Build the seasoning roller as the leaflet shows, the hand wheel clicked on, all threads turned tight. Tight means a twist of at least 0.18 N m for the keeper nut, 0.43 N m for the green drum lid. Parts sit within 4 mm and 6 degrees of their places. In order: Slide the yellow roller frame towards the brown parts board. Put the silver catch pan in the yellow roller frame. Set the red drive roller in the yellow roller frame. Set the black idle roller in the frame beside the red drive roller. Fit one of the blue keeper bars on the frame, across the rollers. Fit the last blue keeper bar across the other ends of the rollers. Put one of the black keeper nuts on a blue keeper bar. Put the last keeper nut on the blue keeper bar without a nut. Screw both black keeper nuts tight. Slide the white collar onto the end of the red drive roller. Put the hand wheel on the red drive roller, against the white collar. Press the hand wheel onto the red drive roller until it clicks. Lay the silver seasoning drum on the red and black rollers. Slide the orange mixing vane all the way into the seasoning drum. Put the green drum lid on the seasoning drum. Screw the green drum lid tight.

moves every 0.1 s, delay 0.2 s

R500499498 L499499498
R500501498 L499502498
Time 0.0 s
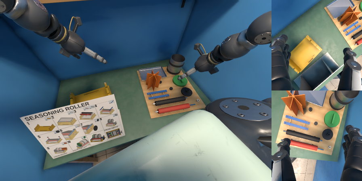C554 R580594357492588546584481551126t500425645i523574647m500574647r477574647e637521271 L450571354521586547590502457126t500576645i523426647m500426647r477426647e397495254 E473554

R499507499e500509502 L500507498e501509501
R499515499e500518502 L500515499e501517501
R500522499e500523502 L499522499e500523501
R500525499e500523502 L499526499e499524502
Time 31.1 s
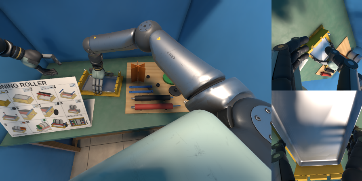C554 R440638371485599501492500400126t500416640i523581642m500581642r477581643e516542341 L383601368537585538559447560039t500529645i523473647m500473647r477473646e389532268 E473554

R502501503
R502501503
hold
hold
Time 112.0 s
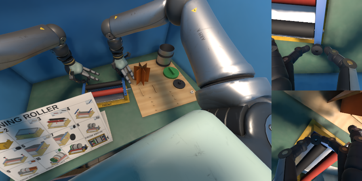C554 R480621375504600500581497441022t500477644i523578645m500517646r477587642e540521344 L417623361506600501402506479032t500526645i523402633m500477646r477397629e413532286 E473554

Lt500500501m500504500
Lt500498499m500503499
Rt500508497i500499500m500489496 Lt500493498i500498498m500510497r500502502
Rt500506498m500492497 Lt500488496i500501501m500516494r500506505
Lt500487495i500504503m500518493r500508506
R500499499500506500500 L501499498500506500500t500486495i500505504m500519493r500507506
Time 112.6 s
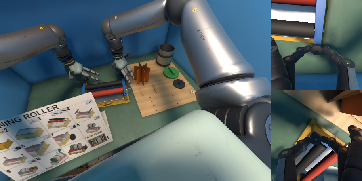C554 R480621375504600500581497441022t500477644i523578645m500517646r477587642e540521344 L417623361506600501402506479025t500523645i523402633m500480647r477397629e413532286 E473554

R500499499500516500500 L501499498500516500500i500505504r500506505
R500499499500527500500 L501499498500527500500t500489496i500506504m500516494r500507505
R500499499500538500500 L501499498500538500500t500488496i500504502m500516494r500506504
R500499499500544500500 L501499498500544500500t500487496i500503502m500517494
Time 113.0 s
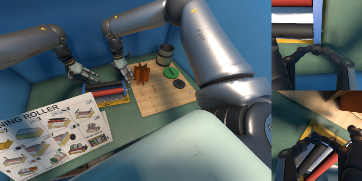C554 R480621375504600500574497433022t500477644i523577645m500517646r477587642e540522345 L417623361506600500401506490022t500521645i523407637m500482646r477405636e414532287 E473554

R500499499500547500500t500508498m500489497 L501499499500547500500i500504502m500518493r500504502e518503508
R501499499500546500500t500509497m500487495e501505501 L501499499500546500500i500505503r500505503e516507508
R501499499500546500500t500510497m500486495e501501500 L501499498500546500500i500504502r500505503e514507507
R501499499500547500500t500512496m500484494 L501499498500547500500i500504502r500505502
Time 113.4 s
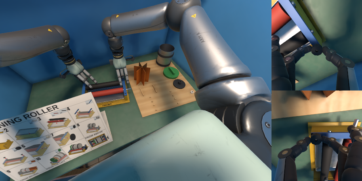C554 R479621375503600497529496404022t500477644i523577645m500517646r477587642e542527347 L417623361505600497410506542022t500521645i523411640m500482646r477411640e419530288 E473554

R501499499500547500500t500513496m500483493e503504501 L501499498500547500500e511504505
R501499499500546500500 L501499498500546500500i500503502r500502501e508506504
R500499499500547500500e503503501 L501499498500547500500i500503501r500504502e507505504
R501499499500547500500e503502501 L501499498500547500500e506504503
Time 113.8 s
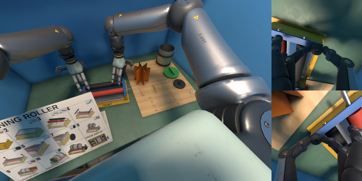C554 R479621375499600496452496412021t500478644i523577645m500516646r477587642e544527347 L417623361502600494467506594021t500521645i523417643m500482646r477418643e423530290 E473554

R501499498500546500500 L501499497500546500500e502503501
R501499498500547500500e502503501 L501499497500546500500i500502501e502502501
R501499498500547500500 L501499498500547500500e500501500
R501499498500546500500e502505501 L501499497500546500500e498499499
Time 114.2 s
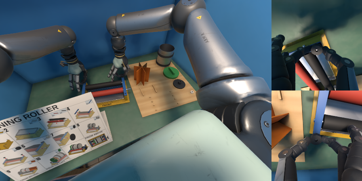C554 R479621376496600497407496464021t500478644i523577645m500517646r477587642e547528348 L417623361497600494536506593021t500520645i523420644m500482646r477422645e424530290 E473554

R501499498500546500500e500501500 L500499497500546500500e496500499
R500499498500546500500e499500500 L500499498500546499500e495501499
R500499498500545500500 L500499498500545499500
R500499498500541500500e496501500 L500499498500541500500
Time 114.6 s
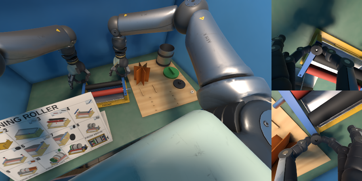C554 R480621376495600500406495533021t500479644i523577645m500517646r477587642e549529348 L417623361494600497587507548021t500520645i523422645m500481646r477422645e421529289 E473554

R500499498500531500500 L500499498500532500500
R500499498500520500500e496498499 L500499498500520500500
R500499498500509500500 L500499498501508500500
L501499498501502500500
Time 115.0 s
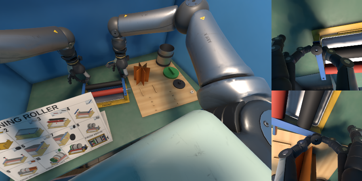C554 R480622376496600502441495580021t500479644i523577645m500517646r477587642e549529348 L417623361494600500599506490021t500520645i523422645m500481646r477422645e419525287 E473554

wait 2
Rt500506498m500491497r500501499 Lt500494498m500510497
Rt500500501m500499500r500501500 L500499498t500501500m500501500
Rt500499500m500501500 Lm500499500
Rr500501499 Lt500501500
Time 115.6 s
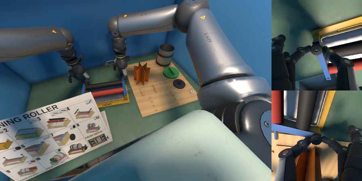C554 R480621376496600503447495585021t500478644i523577645m500517646r477586642e549528348 L417623361494600501598507483022t500520645i523422645m500481646r477422645e419524287 E473554

Rt500499499m500500499 Lt500501500
R500499499t500499500m500501500r500499501 Lt500501500m500500499
Rt500495500i500502499m500505500 Lt500505500i500498499m500496500r500498499
Rt500495500i500512494m500507500r500508494 Lt500505500i500487493m500495500r500487493
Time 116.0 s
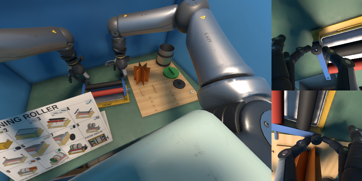C554 R480621376496600503447495585025t500477645i523577645m500519646r477586642e549528348 L417623361494600501598506483025t500522645i523422645m500479647r477422645e419524287 E473554

Ri500517491m500505500r500512492 Li500484491r500482489
Rt500498500i500514492r500509493 Li500485491m500498500r500482488
R500499499500495500500t500501500i500513491r500507495 L500499498500494500500i500488491r500487491
R499499499501484500500t500501500i500510492r500510492 L500499498500484500500i500491493r500492494
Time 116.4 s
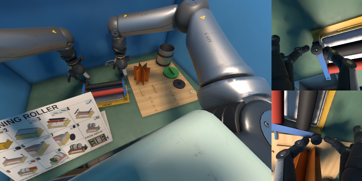C554 R480621376496600503447495585035t500472645i523590639m500525646r477592638e549528348 L417623361494600501598506483034t500526645i523410639m500475647r477409638e419524287 E473554

R499499499501472500500 L500499499500473500500i500493494r500495496
R499499498500462500500i500504496 L500499498500463500500
R499499499500456500500i500502498 L500499498500456500500
R500499499500454500500e491491497 L500500498500453500500i500497497
